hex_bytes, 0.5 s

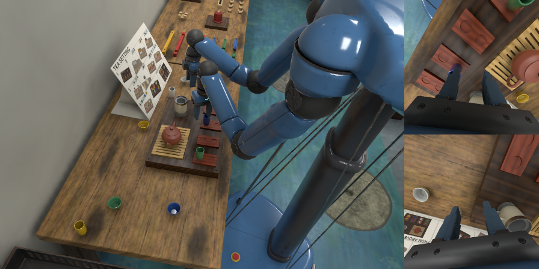R 11 845 1129, -3 100 2, 31 3 -95, 45. L 65 845 901, -1 100 0, -93 -1 -36, 43. Base. Camera 985, 6 73 68, 100 -8 0

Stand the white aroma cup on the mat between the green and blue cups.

4C34F5A0B7AD861A55840BCED2E8067E57AE8018A5800800800
